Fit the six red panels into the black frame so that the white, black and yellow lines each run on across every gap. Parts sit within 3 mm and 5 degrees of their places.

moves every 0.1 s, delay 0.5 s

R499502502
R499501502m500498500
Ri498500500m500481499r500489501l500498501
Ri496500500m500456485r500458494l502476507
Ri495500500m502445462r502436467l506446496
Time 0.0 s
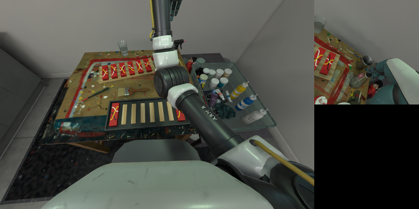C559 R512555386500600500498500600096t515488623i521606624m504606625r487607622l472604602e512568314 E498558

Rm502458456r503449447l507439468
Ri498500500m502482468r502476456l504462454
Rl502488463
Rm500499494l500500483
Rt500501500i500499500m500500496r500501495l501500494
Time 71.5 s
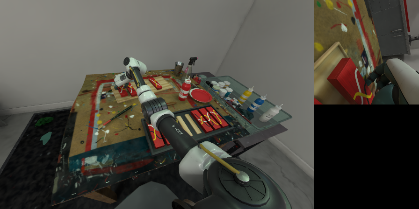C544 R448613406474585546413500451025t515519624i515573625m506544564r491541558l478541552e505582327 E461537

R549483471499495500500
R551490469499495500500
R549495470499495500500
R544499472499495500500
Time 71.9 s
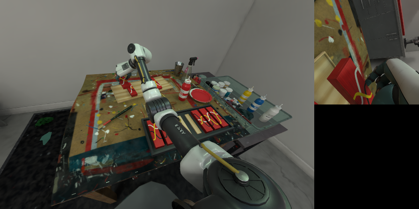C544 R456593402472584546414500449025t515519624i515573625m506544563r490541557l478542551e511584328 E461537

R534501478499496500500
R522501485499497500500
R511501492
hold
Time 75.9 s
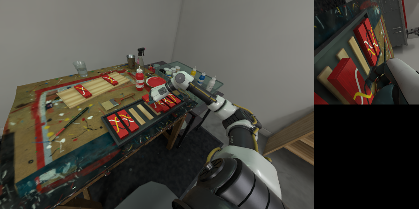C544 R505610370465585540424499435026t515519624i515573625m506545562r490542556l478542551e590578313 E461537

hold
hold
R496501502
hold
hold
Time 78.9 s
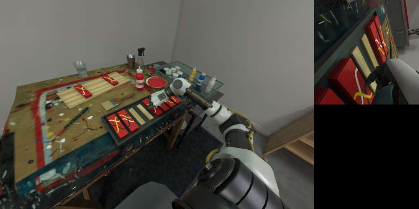C544 R505619370464585539424498435026t515519624i515574626m506545562r490543556l478542551e589585312 E461537

R497502503
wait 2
R497496503
R497489503
R496476504
R495465507t500495500i500506500m500499503r500499502l500499502
R493458515m500498507r500499506l501498503
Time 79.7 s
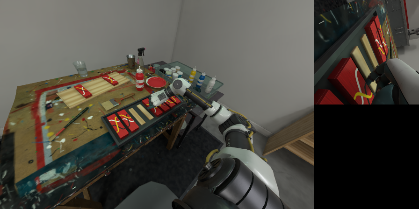C544 R505619370464585539424498435029t515517624i515576625m506545562r490542556l478542551e589585312 E461537

R492460525m500498508r500499505l501498506
R489470534m500499507l500499504
R488483537m500500505r500500502
R490493531500500500500r500500502l500500502
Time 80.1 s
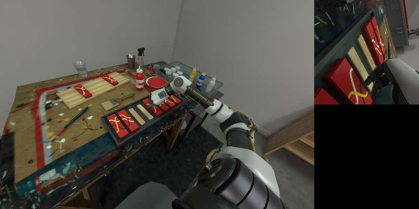C544 R505615371464585539424498435029t515516624i515576625m506545562r490542556l478542551e589582312 E461537

R493499520
R496501510m500500501r500500502
Rr500500502l500500501
Rr500500502
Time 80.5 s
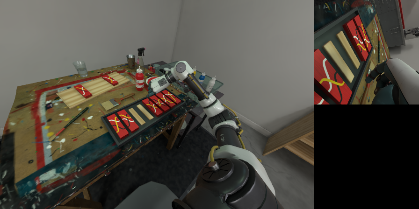C544 R503599379464585539425498434035t515512624i515581625m506543571r490541561l479540556e577587320 E461537

Rr500500502
Rl501500501
hold
R499501502
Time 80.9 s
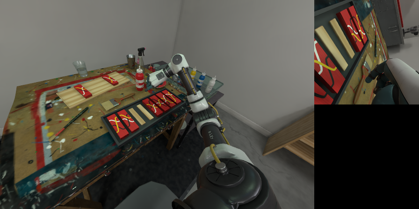C544 R501597387464585538425498434036t515511624i515581625m506543574r490541563l478540558e564591324 E461537

hold
R499501501
R499501501
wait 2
B501500504
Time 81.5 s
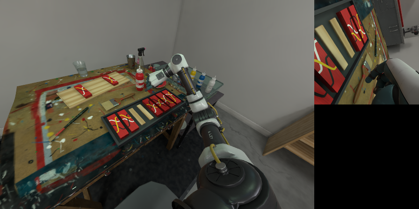C544 R501597387464585539425498434036t515511624i515581625m506543574r490541566l479540560e563591325 E461537

B505499515
B510498531
B515497546
B519496559
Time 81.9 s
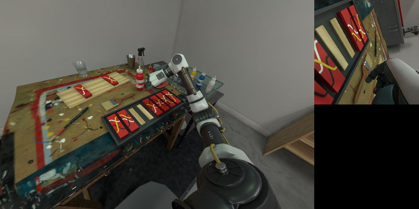C544 R501597387464585539425498434036t515511624i515581625m506543574r490541566l479540560e564591325 E461537

B521496565
B522496568
B521497565
B519497558
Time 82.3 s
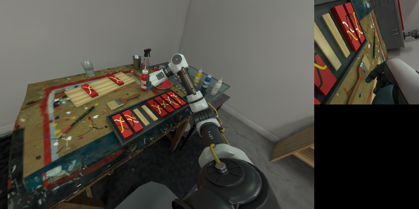C544 R501597388464585539425498434036t515511624i515581625m506543574r490541566l479540560e565591324 E461537

B516497549
B511498534
B505499518
hold
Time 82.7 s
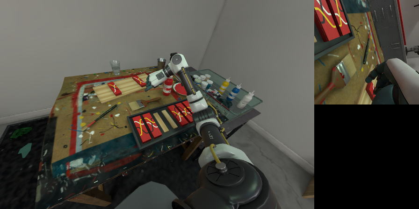C544 R501598387464585539425498434036t515511624i515581625m506543574r490541566l479540560e566591322 E461537

hold
hold
hold
hold
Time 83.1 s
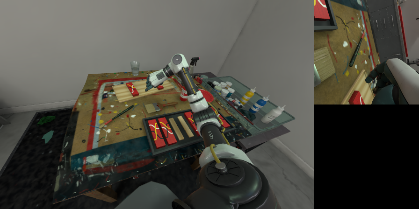C544 R501598387464585539425498434036t515511624i515581625m506543574r490541566l479540560e565591323 E461537

hold
hold
R498496504
R496491510499503499500
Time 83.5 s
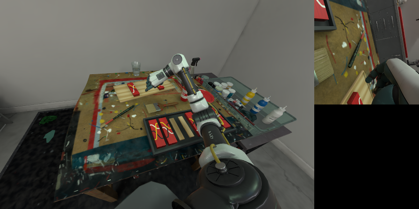C544 R501597387464585539425498434036t515511624i515581625m506543574r490541566l479540560e564591325 E461537

R492490523497510498500
R488493534495518496500
R485496536493526495500
R483498534491533495500
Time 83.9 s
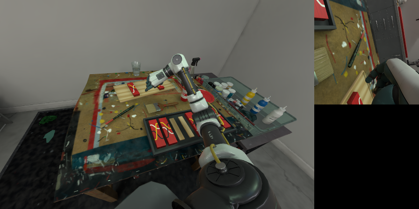C544 R501597387464585539425498434036t515511624i515581625m506543574r490541566l479540560e564591325 E461537

R482499529489537495500
R483500524488538496500
R483500520488538498500
R484500518489537500500
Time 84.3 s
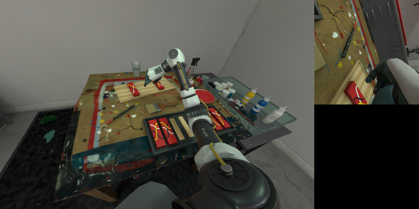C544 R499594396473588539415497447036t515511624i515581625m506543574r490541566l479540560e553590328 E461537

R484500516489537501500
R485501514489538502500
R485501512489538504500
R486501511490537506500
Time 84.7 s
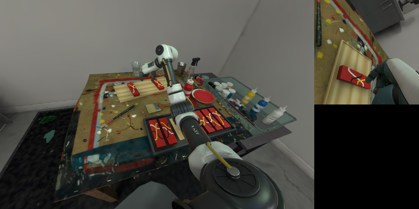C544 R494593406496595532400498494036t515511624i515581625m506543574r490541566l479540560e536588331 E461537

R487501510491537507500
R488501509492537508500
R487501508493537509500
R487501507494537510500
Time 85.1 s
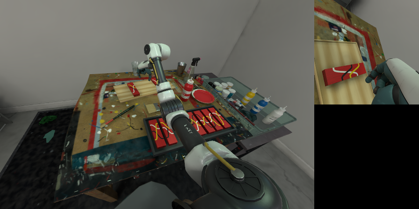C544 R489593411506599515410499543036t515511624i515581625m506543574r490541566l479540560e524586331 E461537

R488502505495536511500
R488502504497537512500
R488502503498537512500
R487502503499537512500
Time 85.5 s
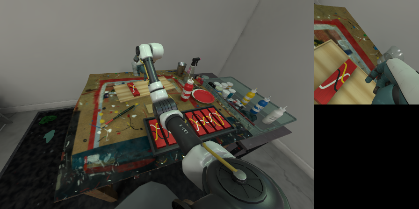C544 R484593414499600501443499582036t515511624i515581625m506543574r490541566l479540560e516585330 E461537

R487502502501536512500
R488503501503537511500
R488505500504537511500
R487510499505536511500
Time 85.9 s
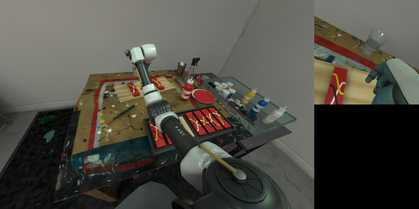C544 R479593416483599499490499599036t515511624i515581625m506543574r490541566l479540560e510586327 E461537

R486518499506535510500
R487525499507533508500
R488530499507528506500
R490533499506523505500
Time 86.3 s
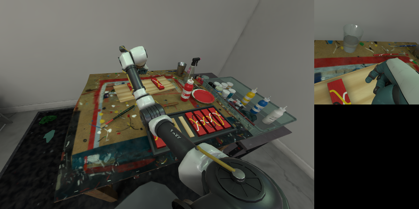C544 R474593417470594513539499592036t515511624i515581625m506543574r490541566l479540560e504588323 E461537

R492529500504516503500
R495521501503510502500
R497512501
hold
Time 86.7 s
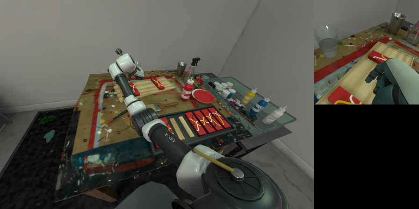C544 R470600417470588536576500565036t515511624i515581625m506543574r490541566l479540560e496591318 E461537

hold
hold
R498507501
R497512501
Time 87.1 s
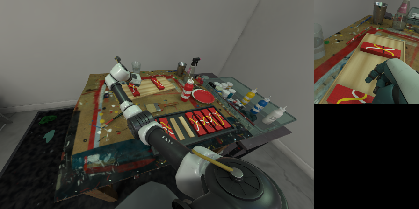C544 R468610417474585546588500548036t515511624i515581625m506543574r490541566l479540560e493592315 E461537

R497518501499501499500
R497518501
R498517501
R498515501t500505500i500495500
R498512501
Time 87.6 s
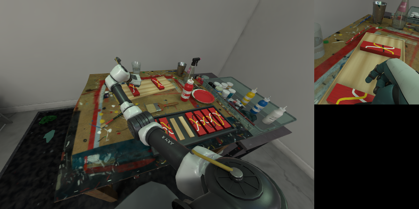C544 R468611417474585547588500548036t515511624i515581625m506543574r490541566l479540560e493592315 E461537

R498508501t500505500i500495500
R498505501t500504500i500495500
Rt500504500i500495500
Ri500495500
